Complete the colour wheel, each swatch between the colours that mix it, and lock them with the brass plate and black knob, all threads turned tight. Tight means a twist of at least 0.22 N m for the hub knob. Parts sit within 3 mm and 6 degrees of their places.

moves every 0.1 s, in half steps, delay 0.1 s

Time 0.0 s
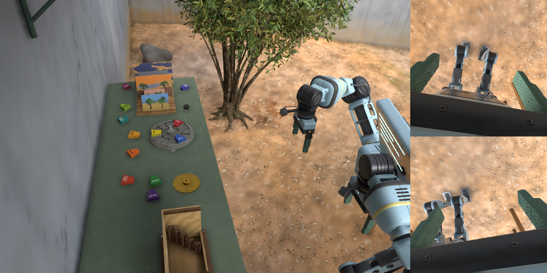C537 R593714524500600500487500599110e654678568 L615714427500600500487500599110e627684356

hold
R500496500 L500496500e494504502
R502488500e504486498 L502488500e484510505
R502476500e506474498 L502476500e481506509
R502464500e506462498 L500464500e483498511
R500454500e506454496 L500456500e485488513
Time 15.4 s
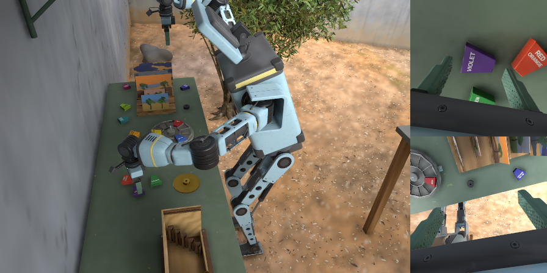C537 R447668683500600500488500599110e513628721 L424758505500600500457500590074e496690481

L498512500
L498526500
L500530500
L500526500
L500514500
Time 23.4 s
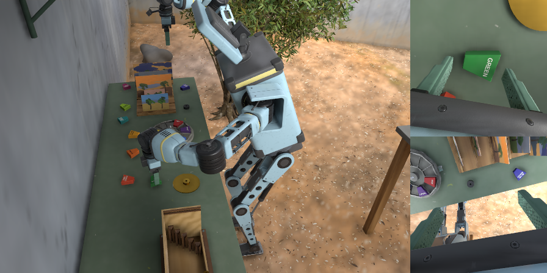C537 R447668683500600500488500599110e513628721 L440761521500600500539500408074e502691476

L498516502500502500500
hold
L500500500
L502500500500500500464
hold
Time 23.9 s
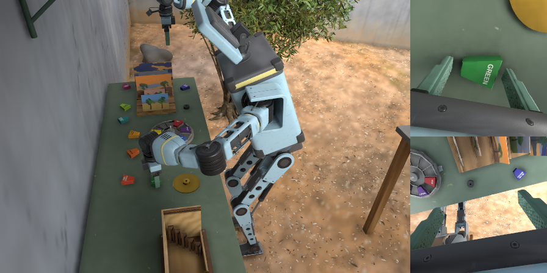C537 R447668683500600500488500599110e513628721 L441765521500600500537500407074e501693476

L500500500
hold
hold
hold
L499478506
L502460520500504500500
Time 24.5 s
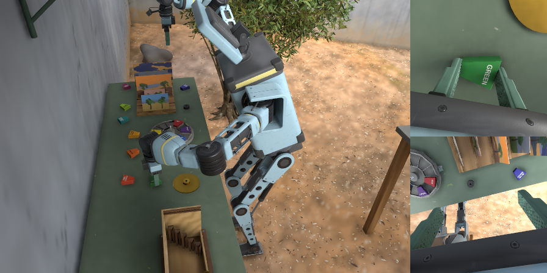C537 R447668683500600500488500599110e513628721 L441765521500600500537500407049e502693476

L503456557500516500500
L506466591500528500500
L505478611500536500500e446488548
L507490618500540500500
L506492620500542500500
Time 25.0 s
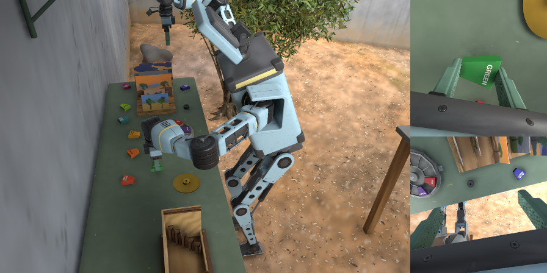C537 R447668683500600500488499599110e513628721 L442756538500600500520500402049e494690483

L508490620500542500500
L509486618500542500500
L507484618500542500500
L505484615500538500500e454490587
L505490609500534500500e462492586
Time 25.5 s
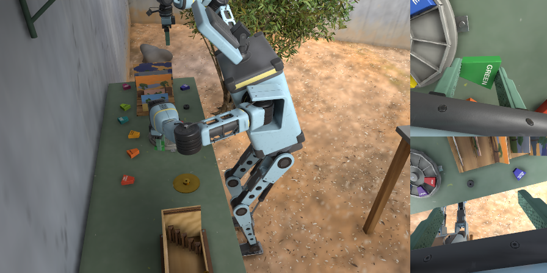C537 R447668683500600500488499599110e513628721 L443753570500600500480500402049e479689502

L505508579500522500500e475504563
L503526545502510500500e488514537
L502524516
L500506504
L500502500500500500500
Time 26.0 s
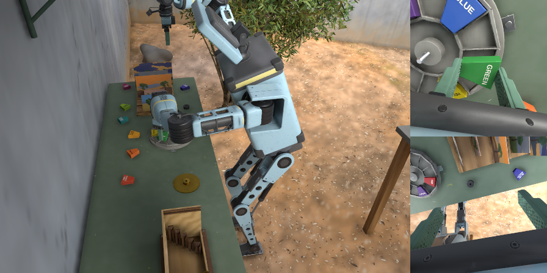C537 R447668683499600500488500599110e513628721 L444755588500600500463500407049e473690517

hold
L500500500
L502510500
L502520502
L502524502
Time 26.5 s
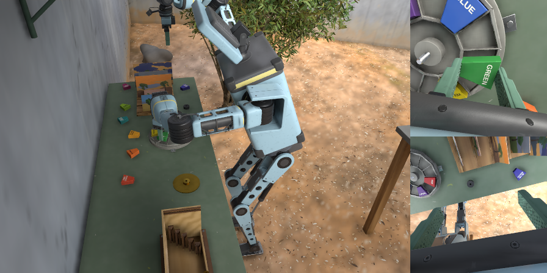C537 R447668683500600500488500599110e513628721 L444756588500600500463500407049e473691517

L500520500
L500518500
L500514500
hold
hold
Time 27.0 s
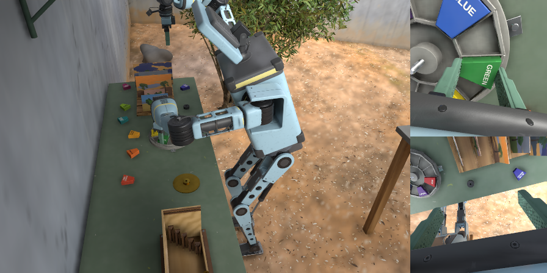C537 R447668683500600500488500599110e513628721 L445761588500600500463500407049e473694518

hold
L500500500500500500513
hold
hold
hold
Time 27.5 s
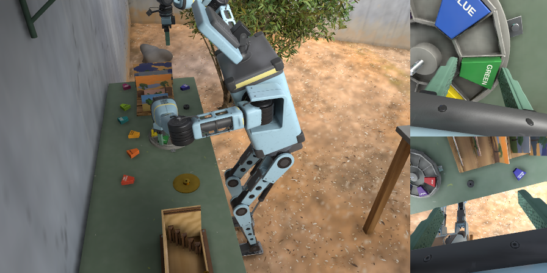C537 R447668683500600500488500599110e513628721 L445761588500600500463500407062e473694518

L498490498
L498468498500502500500
L477460487500510500512
L443470469500526500500
L415486454500538500500
L401498448500542500500
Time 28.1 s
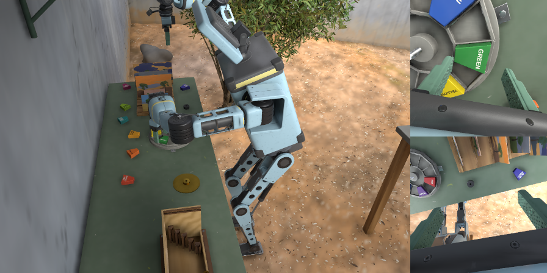C537 R447668683499600500488500599110e513628721 L439755585500600500455500411074e473690517

L402508446498544500500
L404512447498544502500
L415514454500536502500
L437518467500522502500
L464516482500512502500
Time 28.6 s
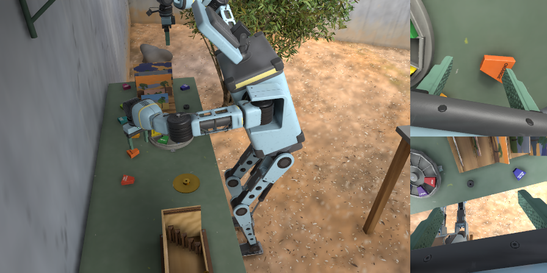C537 R447668683500600500488500599110e513628721 L414756571500600500425500434074e472692522

L485508492
L496502500
hold
hold
hold
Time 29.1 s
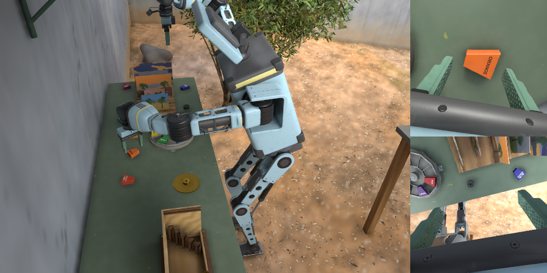C537 R447668683499600500488500599110e513628721 L409758569500600500422500438074e471693525

L498512498500504500500
L496526496500508500500
L496530498
L498526500
L500516500
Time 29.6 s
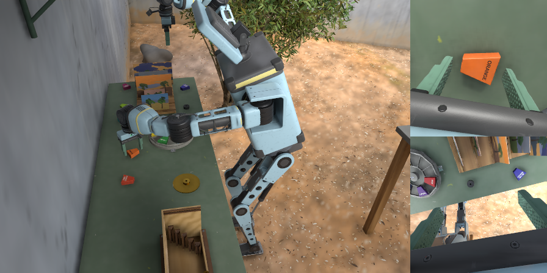C537 R447668683500600500488500599110e513628721 L408763568500600500420500440074e471695525

hold
hold
L500500500500500500464
hold
hold
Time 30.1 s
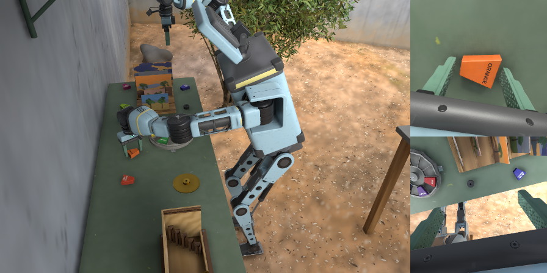C537 R447668683500600500488500599110e513628721 L408765568500600500420500440065e471697526

hold
hold
hold
L502474504500504500500
L507450513500512500500
L524442539500536500500
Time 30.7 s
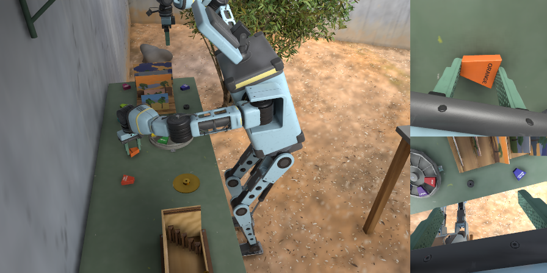C537 R447668683500600500488500599110e513628721 L408761569499600500418500442049e471696526

L541452565500560498500
L549468582500574500500
L554484591500578500500
L556494593500578500500
L556496593500580500500
